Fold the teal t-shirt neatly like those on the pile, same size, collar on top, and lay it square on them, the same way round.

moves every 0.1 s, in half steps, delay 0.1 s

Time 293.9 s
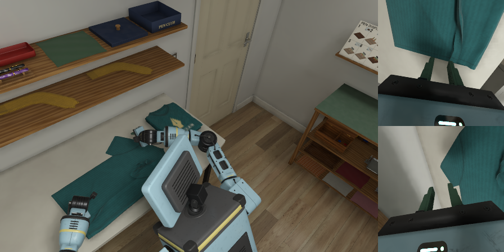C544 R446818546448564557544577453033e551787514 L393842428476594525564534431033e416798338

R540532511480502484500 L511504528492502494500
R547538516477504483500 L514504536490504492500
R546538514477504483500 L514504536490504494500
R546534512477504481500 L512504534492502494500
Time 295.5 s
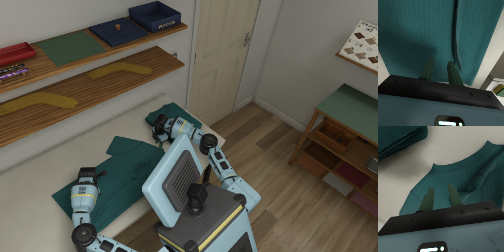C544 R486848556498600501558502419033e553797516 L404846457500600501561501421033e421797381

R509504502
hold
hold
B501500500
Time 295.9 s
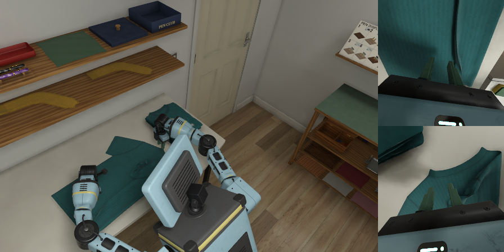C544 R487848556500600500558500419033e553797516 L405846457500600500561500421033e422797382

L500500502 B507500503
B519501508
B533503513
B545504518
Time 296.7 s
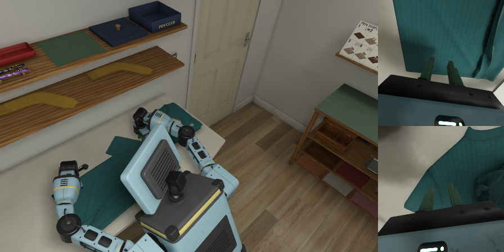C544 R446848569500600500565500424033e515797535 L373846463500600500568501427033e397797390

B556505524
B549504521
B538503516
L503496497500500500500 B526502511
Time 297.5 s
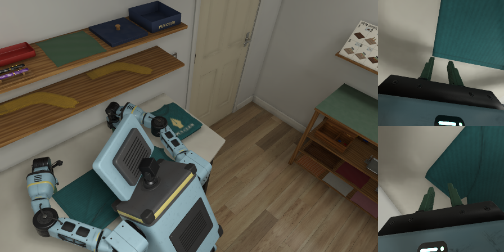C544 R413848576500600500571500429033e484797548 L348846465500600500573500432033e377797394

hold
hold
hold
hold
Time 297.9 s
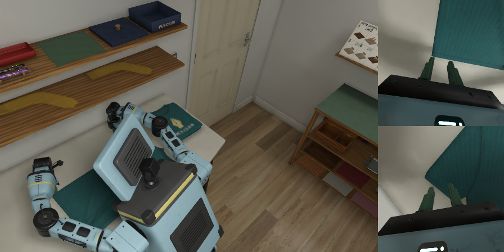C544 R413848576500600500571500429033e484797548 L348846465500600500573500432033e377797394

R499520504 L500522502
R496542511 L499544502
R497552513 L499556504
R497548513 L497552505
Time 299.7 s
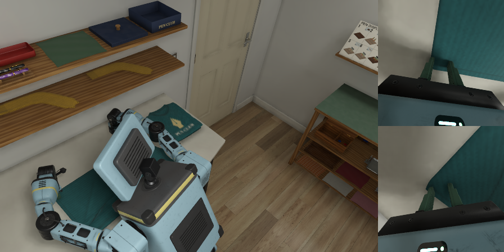C544 R412865580500600500571500429033e480806545 L347864466500600500573500432033e377806395

R500508500
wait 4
L500510500
hold
hold
R500508500500500500497 L500508500500500500495
R501508498
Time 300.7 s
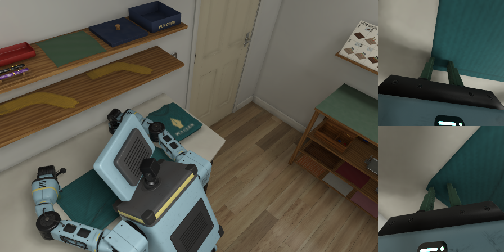C544 R412866580500600500571500429030e481806546 L347864466500600500573500432032e377806395

R501508498500500500497 L501508498500500500497
R503508497
R503506497500500498496 L501508498500500500497
R503508497 L503508495
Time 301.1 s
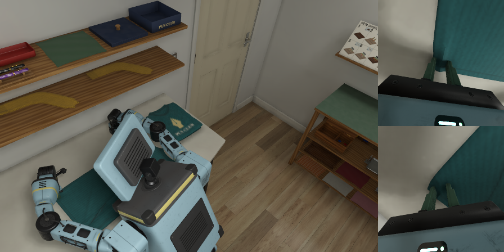C544 R413865580499600500571501429021e482806547 L348864466500600500573500432022e377806395

R503508497500500500497 L503508495500500500496
L503508497
R503506497498500499496 L503510497500500498497
R503508497
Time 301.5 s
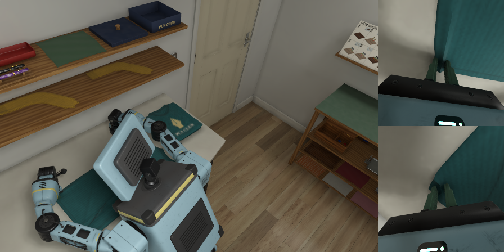C544 R413865579499600500571501430014e483806547 L348864465500600500573500432015e377807393

R503508497 L503508497
hold
hold
hold
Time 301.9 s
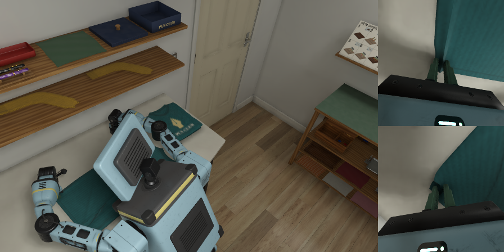C544 R413866579499600500571500430014e484806548 L349864465500600500573500432014e377807393

L500508498
R502508500500500500496 L500508498500500500496
L501510498
R503508497500500498493 L503510495498500500493
R505508497500500498495 L503508495498500500495
R507508496 L505508495
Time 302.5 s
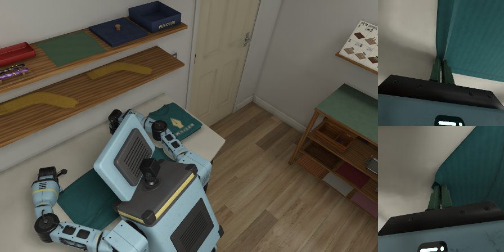C544 R414865578499600500571501430003e485806549 L349864465499600500573501432005e376806392

R505508497 L505510495500500498500
hold
L501508498500500498490
hold
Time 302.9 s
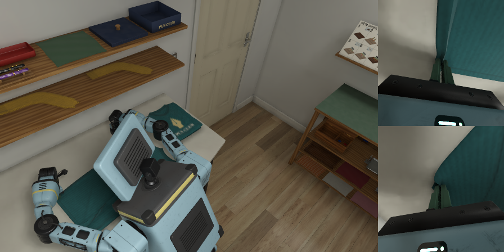C544 R414866578499600500571501430003e486806549 L350864464500600501573500432004e376807392

L500510498
hold
hold
R501500498500502498500 L497500505498502500500
R501490498499502496500 L494492510498504500500
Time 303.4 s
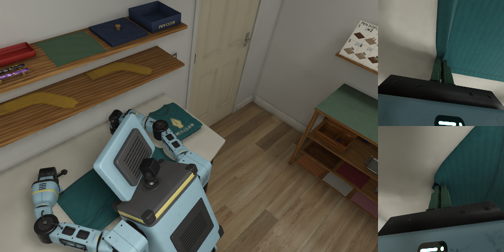C544 R414865578500600500571501429003e486806549 L349864464500600500573500432004e376807392

R502486500 L491488516498504500500
R502486501 L490488519500504500500
R502490501500502500500 L489492523500504500500
R502494501 L489496523500504502500
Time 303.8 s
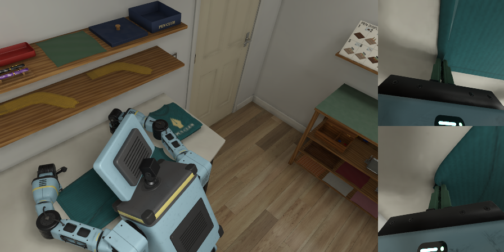C544 R415863578501600500570500429003e485804549 L347861468500600499571499429004e378806398

R502496500 L493498516
hold
hold
hold
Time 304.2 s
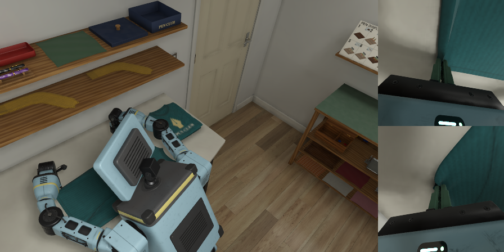C544 R415862578501600500570500428003e486804549 L347861470500600500570500428004e378806400

hold
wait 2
L501502498
hold
hold
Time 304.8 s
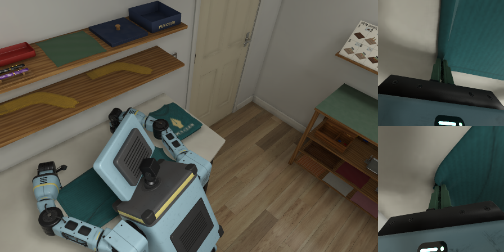C544 R415862578501600500570499428003e486804549 L347861470499600500570500428004e378806400

hold
hold
R507474496 L502494500
R513448493 L504486499500502498500
R518438488499502502500 L505482497
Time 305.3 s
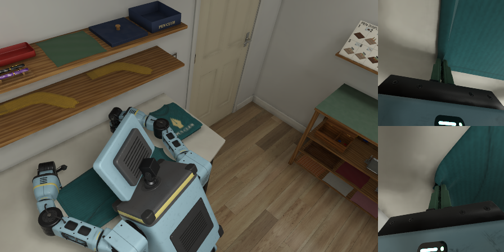C544 R416856577501600500570500428003e488801551 L347860470500600500569500428004e378805399

R521444483 L505486495
R523448482500500500500 L505488495
R524450478 L506486492
R529454473 L508486490
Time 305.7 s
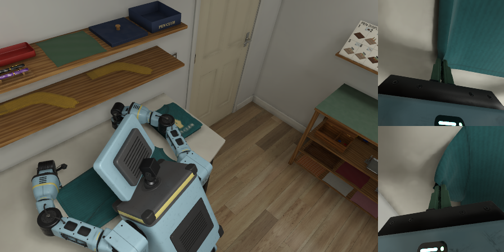C544 R421845573500600500569500428003e495796554 L348857469500600500569499428004e378804398

R532456468 L511486487
R535460463 L513488487
R536464461 L511490487
R536470463 L512492489502500500500
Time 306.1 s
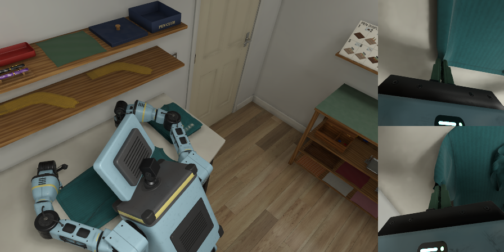C544 R428836565500600500569500428003e504792557 L351854466500600500569500428004e377803394

R538476460 L513492487502500501500
R539482458 L513494487503500503500e496490472
R541482457e537490508 L511494487505500503500
R543486457e541488507 L513496487505500503500
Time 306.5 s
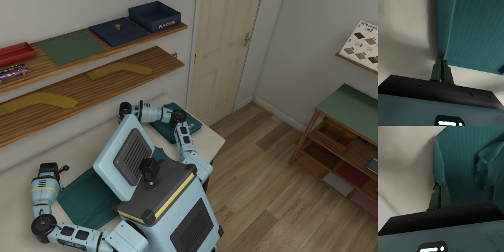C544 R437831556500600500569500428003e512790559 L354853463498600502569503428004e376801388

R543490455 L513496487505500503500
R543496455 L513498487503500503500
R543498455 L511498487505500505500
R543504455 L511500487505500505500
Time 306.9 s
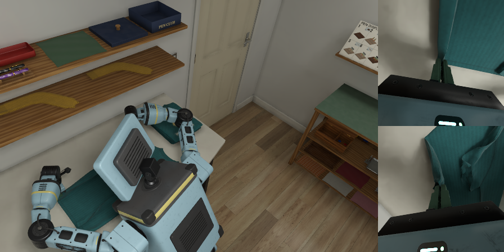C544 R446830546499600500569500428003e520790560 L356852460495600506569508428004e375801382

R543508455 L513502487505500505500
R543514455 L513504487506500507500
R543518457 L511506487508500506500
R540520460 L510506489508500506500
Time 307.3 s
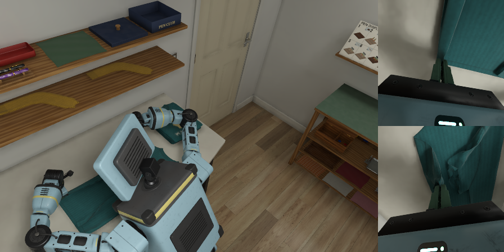C544 R455833536499600500569500428003e527791561 L359853457490599510569514429004e375802375

R538524462e525502500 L510508491508500506500
R535532467 L508510492508500506500
R534538469 L507512494508500506500
R530546470 L505512497508500508500
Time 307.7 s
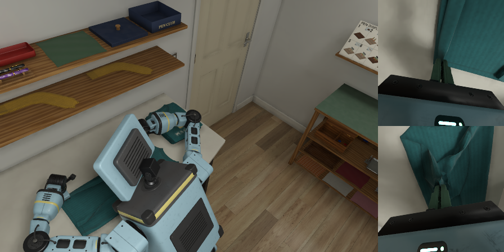C544 R463839528499600500569500428003e532793561 L361855456485598516568522430004e375803370

R529550473 L505512495508500508500
R529550475 L505510495508500506500
R527548475 L507510496508500506500
R525550476 L507512496508500506500
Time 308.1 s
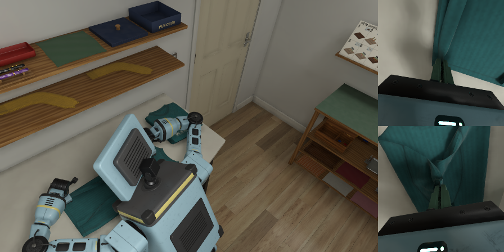C544 R469850523500600499569500428003e536798562 L362857455479596521566530431004e375805366

R522548479 L505512495508500506500
R513530487
R505510495
hold
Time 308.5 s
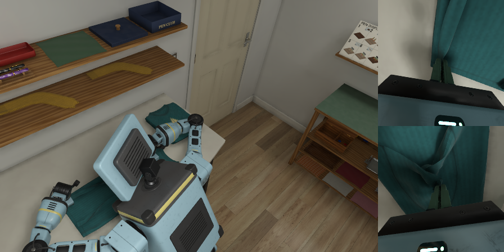C544 R472857520500600500569500428003e537801562 L363859454477594524566534432004e376806363

hold
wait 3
R503500497 L507500494503500503500
R507502494 L514498489503500505500
R510502491 L515498486505500505500
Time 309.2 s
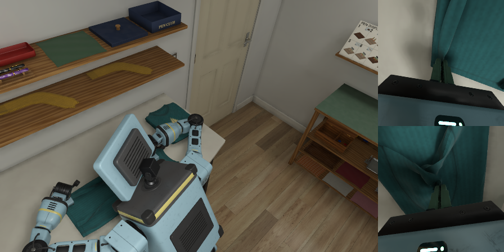C544 R473857519500600499569500428003e537801562 L363859453475594525565535433004e376806362

R510500491501500498500 L515498486505500503500
R508500492 L515500486505500503500e505494476
R506500492500498500540 L513500487503500505540
R505502497500498500540 L508498492
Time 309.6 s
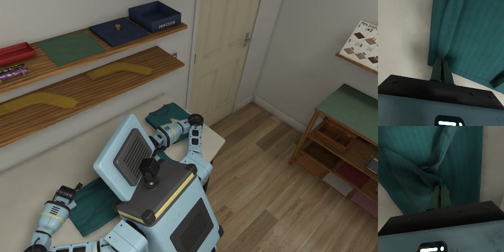C544 R475857517500600500570500428003e537801562 L367858450472592528564540434005e377806357

R502502500500500500540 L503500497
R500500500
hold
hold
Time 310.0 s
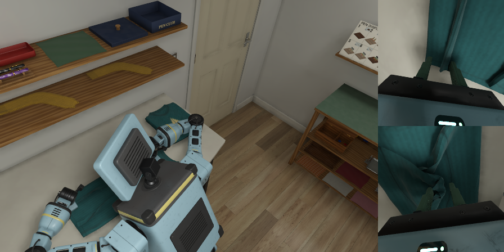C544 R475857517500600500570500428044e537801562 L367858450471591529563541434044e377806357

hold
hold
R500496500 L500496498
R500476500 L504478491497500495500
R500452500 L511456485494500491500
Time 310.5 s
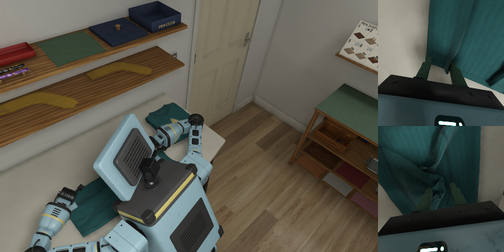C544 R475855517500600500570500428044e537800562 L368856449473592528564539434044e377805356

R498442500e498470499 L512450481489500488500e500486498
R495444497e493468497 L510452481485500487500e498474511
R488446494 L509456484482500484500e497468515
R480448492 L510456483481500482500e498470517
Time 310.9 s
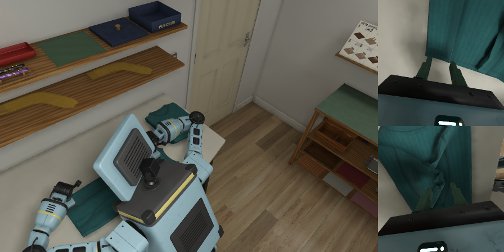C544 R474843516500600500570500428044e536794561 L370846445482597518567526431044e377799358

R475448489 L510458483481500482500
R472452486 L507464486482500484500
R481472490 L504480491487498489500
L501492498
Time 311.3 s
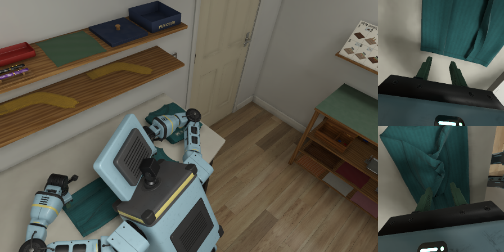C544 R469833514500600500570500428044e529789561 L372838442494600507569509429044e376795362

L502498500500500500500
hold
hold
L499502502 B499500501
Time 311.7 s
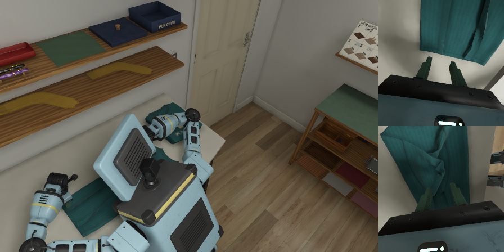C544 R469833514500600500570500428044e529789561 L372838442494600507569509429044e376795362

L499502506 B499500503
L500500510500502500500 B499500505
L501500514500504500500 B499500506
L502500518500504500500 B499500508
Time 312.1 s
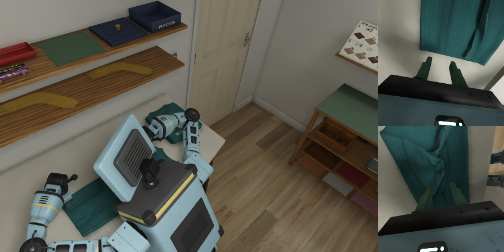C544 R468833513500600500571500429044e527789561 L372838442494600507569509428044e377795362

L501500522500504500500 B499500510
L502500524500504500500 B499501512
L502500528500506500500 B498501513
L501500531500506500500 B498500515
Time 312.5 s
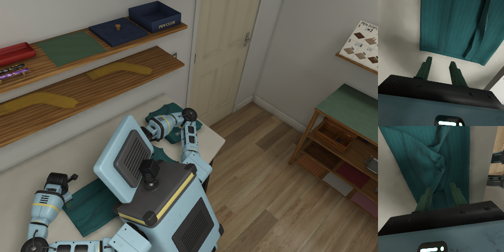C544 R465833511500600500573500432044e523789561 L372838442494600506569509428044e379795362

L504500534500506500500 B498500516
L503500538500506500500 B498501518
L503500540500508500500e498494533 B497501519
L503500540500508500500e498492537 B497500520
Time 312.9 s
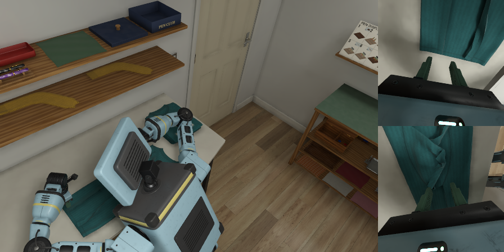C544 R461833508500600500577500436044e516789560 L372838442495600506569508428044e382795362

L504498544500508502500e497492542 B497500521
L505500548500510502500 B497501522
L503502549500510500500 B497501523
L503502547502508500500 B497501523
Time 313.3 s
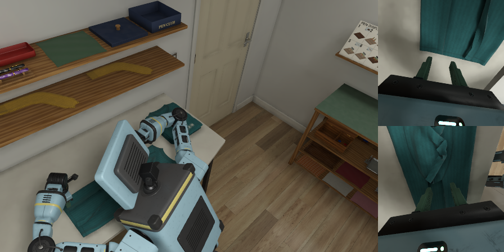C544 R456833504500600500581500441044e507789560 L372838442494600506569508428044e386794362

L503500549502508500500 B497500524
L506498550500510500500 B497500524
L506500552500510500500 B496501524
L504500551500510502500 B496501524
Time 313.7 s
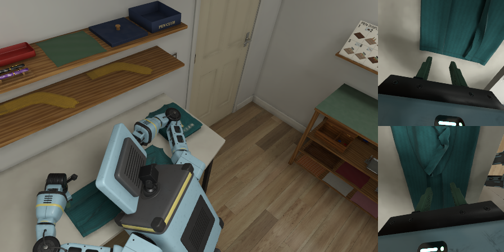C544 R451833499500600500585500447044e498789558 L372838442495600506569508429044e391794363

L503500549500510502500 B497501524
L506500550500508500500e504496544 B497501524
L503502549500508500500e505492546 B497500523
L503500547500508500500 B497500522
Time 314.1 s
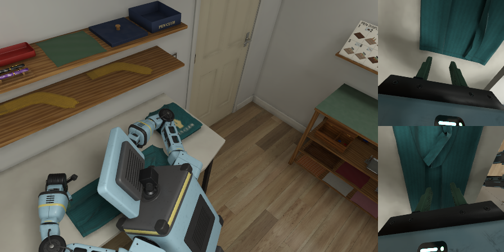C544 R446833493500600500588500453044e488789556 L372838441494600506570508429044e396793364

L504498544500508500500 B497501521
L504502542500508500500 B497501521
L503500540500508502500 B497500520
L503500540500508502500 B497500519
